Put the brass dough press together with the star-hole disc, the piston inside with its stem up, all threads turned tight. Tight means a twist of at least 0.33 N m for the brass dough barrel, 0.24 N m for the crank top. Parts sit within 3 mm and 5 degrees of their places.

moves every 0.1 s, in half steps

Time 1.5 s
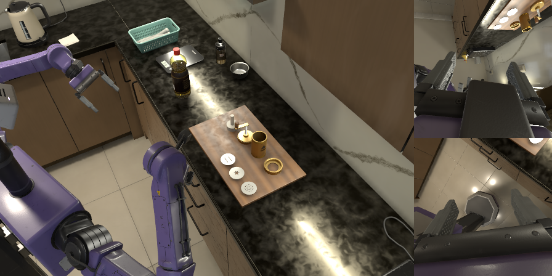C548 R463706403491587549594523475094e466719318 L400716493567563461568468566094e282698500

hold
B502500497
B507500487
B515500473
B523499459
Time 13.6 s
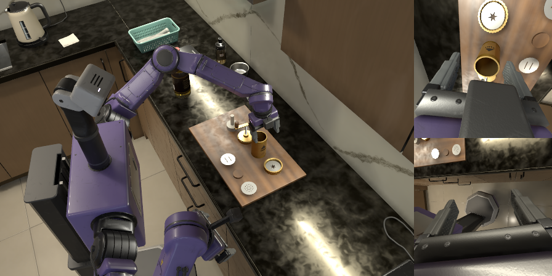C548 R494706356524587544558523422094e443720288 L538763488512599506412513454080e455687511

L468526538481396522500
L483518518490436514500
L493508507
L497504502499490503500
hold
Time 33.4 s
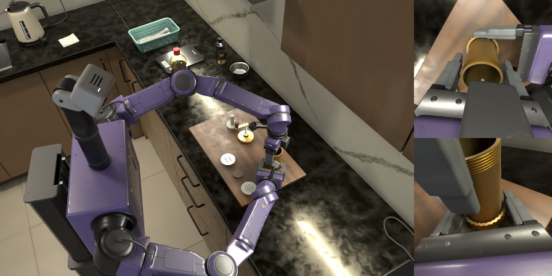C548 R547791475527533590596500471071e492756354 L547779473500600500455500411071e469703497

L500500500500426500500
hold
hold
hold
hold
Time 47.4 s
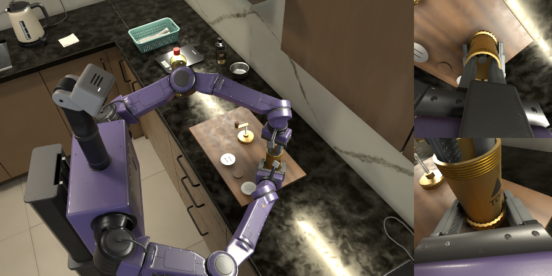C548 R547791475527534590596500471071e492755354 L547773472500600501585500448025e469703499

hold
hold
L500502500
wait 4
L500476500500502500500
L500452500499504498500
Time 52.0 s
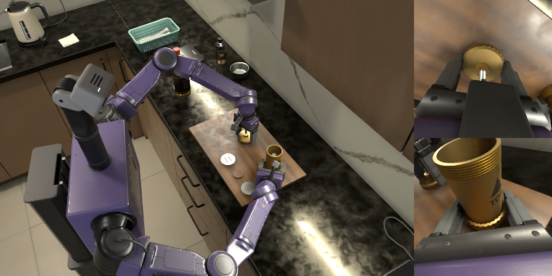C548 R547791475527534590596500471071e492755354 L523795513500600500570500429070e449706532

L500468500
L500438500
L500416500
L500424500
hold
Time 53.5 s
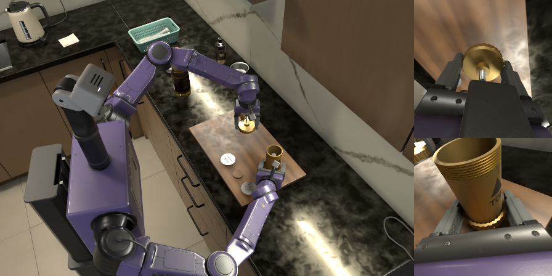C548 R547791475527534590596500471071e492755354 L524777512500600500600500504070e446698531

L517450472500338500500e513472472
L522450464500338500500e518472466
L529454457500338500500e522476461
L533456449500338500500
L538462441500338500500
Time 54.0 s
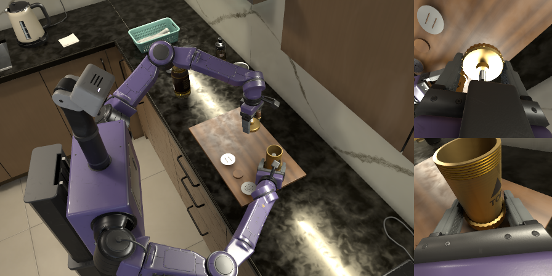C548 R547791475527534590596500471071e492755354 L528768505499600500548501588070e449694525

L540466435500336500500
L541474432500336500500
L543478431500336500500
L543482428500338500500
L545482427502338499500
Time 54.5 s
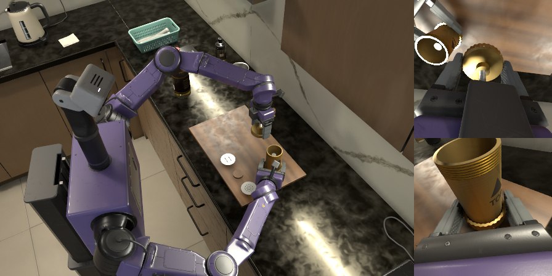C548 R547791475527534590596500471071e492755354 L536764492500600499449500586070e456692515

L545484427502338499500e540500427
L543486428500336500500e538502424
L543490431500336500500
L540490435500336500500
L538494441500338500500
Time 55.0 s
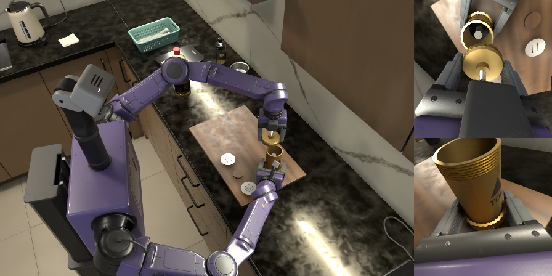C548 R547791475527534590596500471071e492755354 L543762481500600500401500510070e463693501

L532498447500338500500
L528502455500338500500
L522506464500340500500
L515512476500360500500
L509514484500386500500
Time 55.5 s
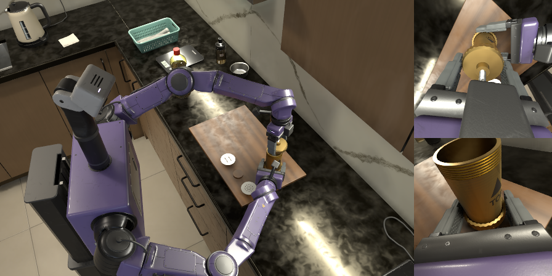C548 R547791475527534590596500471071e492755354 L548763473500600500439500421070e468696492

L503512493500426500500
L501508497
L500504500500482500500
hold
hold
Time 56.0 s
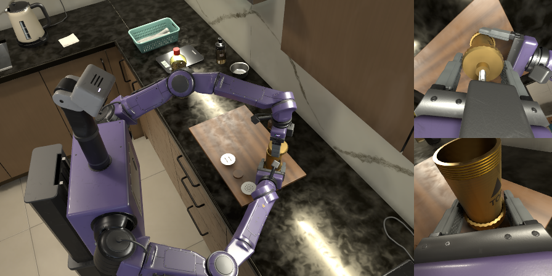C548 R547791475527534590596500471071e492755354 L549764472500600500467500406070e468697491

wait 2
L497500502
L492502503
L488504503
L486508504
L488508503
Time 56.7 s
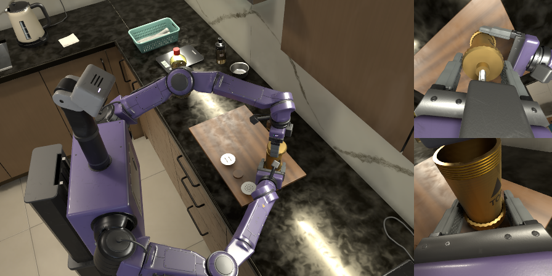C548 R547791475527534590596500471071e492755354 L548765472500600500467500405070e467696492

L489510502
L494510502
L496512501
L498514501
L498514501e501498494
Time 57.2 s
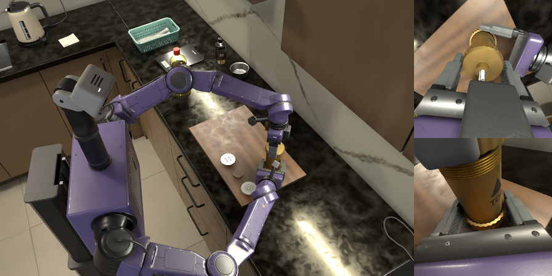C548 R547791475527534590596500471071e492755354 L546768472500600500467500405070e467696493

L500514500e501500494
L500512500
L500512500502500499500
L500512500
hold
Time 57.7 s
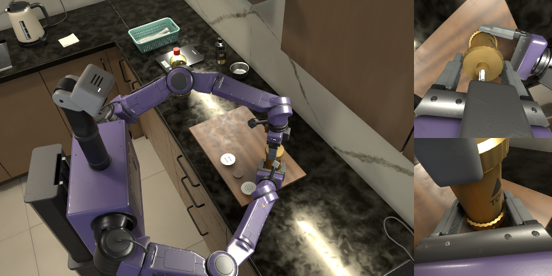C548 R547791475527534590596500471071e492755354 L546770472500600500467500405070e467696493

hold
R500500500500500500500 L500498500
hold
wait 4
L500500500500548500500
L500502500501596502500
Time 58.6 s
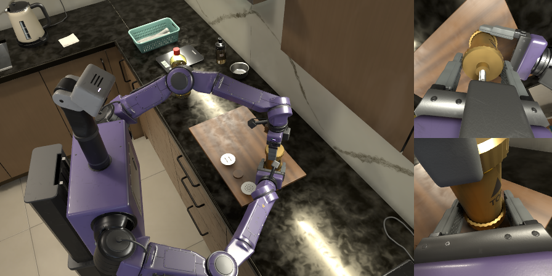C548 R547791475527534590596500471071e492755354 L546770472500600500467500406070e467696493

L500502500501640502500
L500502500501660502500
L500502500500668500500
L500502500498672501500
L500502500498672501500
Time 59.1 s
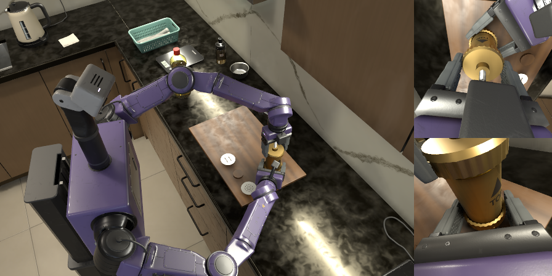C548 R547791475527534590596500471071e492755354 L547770473500600501403500474070e468698495

L499502498498672501500
L499502498500672500500e502506506
L497502499500672500500
L497502499501672502500
L497502499501672502500
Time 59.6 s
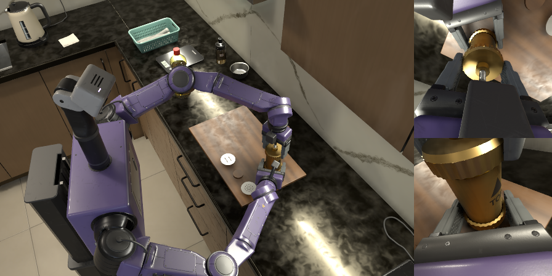C548 R547791475527534590596500471071e492755354 L547770472500600500433500574070e468699497

L497502499501672502500
L497502499501672502500
L497502499501672502500
L498502501501672502500
L498502501501672502500
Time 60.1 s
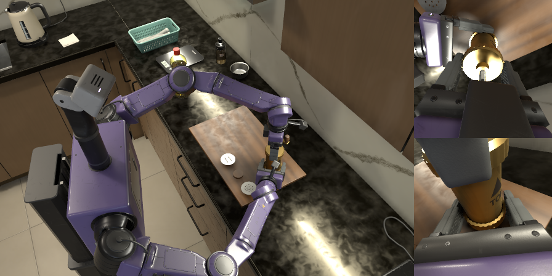C548 R547791475527534590596500472071e492755354 L547770472500600500535500594070e468701499

L497502502501672502500e501502502
L497502502500672500500
L497502502500674500500
L498502501500672500500
L499502503500672500500
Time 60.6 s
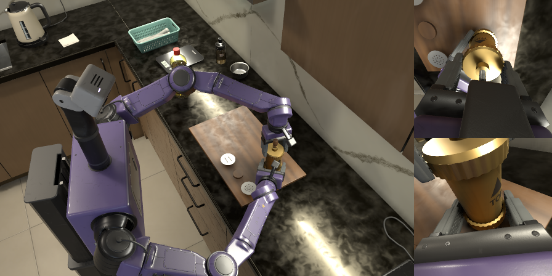C548 R547791475527534590596500471071e492755354 L547770472500600500597500523070e468702499

L499502503501672502500
L499502503500672500500
L499502503500672500500
L499502503500664500500
L499502503500624500500
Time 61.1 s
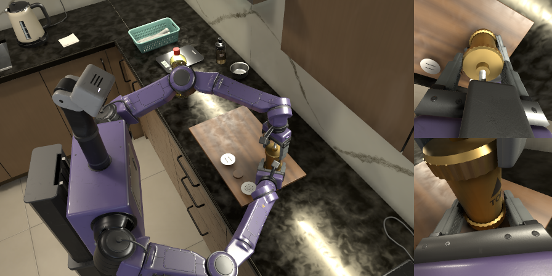C548 R547791475527534590596500471071e492755354 L546771472500600500565500424070e468703500

L501502502500576500500
hold
hold
hold
hold
